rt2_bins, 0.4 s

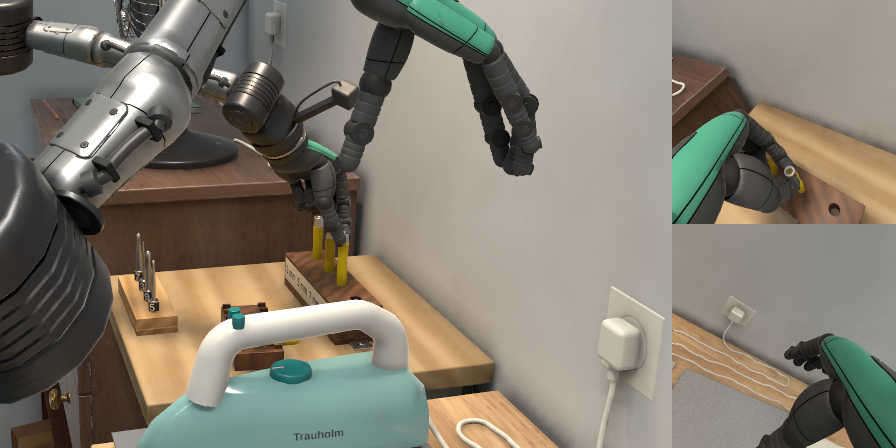R 596 -156 1141, 0 0 -100, 100 0 0, 96, tips 15 -12 123, 21 106 124, 4 106 125, -13 107 122, -28 104 102. L 658 349 914, 29 -19 -94, -50 -86 2, 2, tips 15 -34 124, 16 -58 126, 6 -44 68, -10 -41 60, -21 -40 54. Base. Camera 369 -829 1311, 22 93 -30, 97 -22 4

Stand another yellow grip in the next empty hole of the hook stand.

0 128 128 128 128 128 128 0 128 128 128 128 128 128 128 128 128 128 128 128 128 128 128 128 128 122 128 128 128 254 128 128 128 128 128 128 128 128 128 128 128 128 128 128 128 128 128 128
